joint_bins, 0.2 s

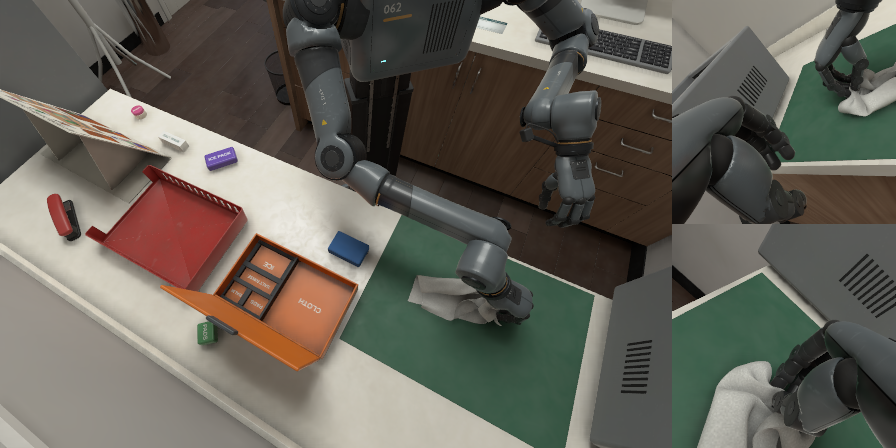R joints 50 11 -47 63 50 -54 -11, 655 70 35, 0 0 -100, 56 83 0, 0, tips 18 45 120, 25 60 125, 6 60 124, -13 55 121. L joints -4 55 -24 134 14 -62 48, 499 227 128, 17 -3 -98, -98 10 -18, 32, tips 17 -23 123, 26 -71 125, 6 -71 124, -15 -71 121. Torso joints 797. Base. Camera 747 -298 800, -45 5 -89, 22 97 -5

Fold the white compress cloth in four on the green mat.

126 134 131 142 127 119 133 0 128 130 128 128 128 128 128 127 128 128 128 128 128 128 128 127 128 128 128 85 128 128 128 128 128 128 128 128 128 128 128 128 128 128 128 128
